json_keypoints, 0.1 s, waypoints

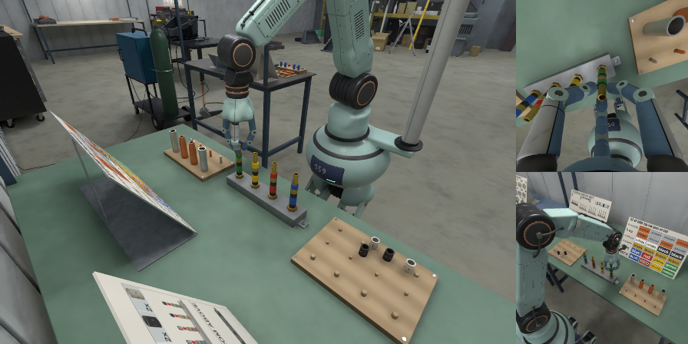R 403 -103 138, 1 0 -100, -77 -64 -1, 17, tips 0 -17 146, 14 8 146, -14 7 147. Base. Camera 833 404 496, -59 -58 -56, -71 70 2
{"arm": {"points": [402.4, -103.0, 257.7, 417.5, -91.2, 137.9, 389.1, -114.7, 137.6], "thumb": [0.0, -17.1, 146.3], "index": [14.4, 8.3, 146.2], "middle": [-13.7, 7.4, 146.8]}, "base": [0.0, 0.0, 0.000]}

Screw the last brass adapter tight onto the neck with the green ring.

{"arm": {"points": [403.0, -103.1, 257.9, 407.1, -83.8, 137.8, 399.8, -123.0, 137.9], "thumb": [0.0, -17.5, 146.3], "index": [14.9, 8.4, 146.3], "middle": [-16.3, 9.2, 146.8]}, "base": [0.2, -0.6, 0.000]}
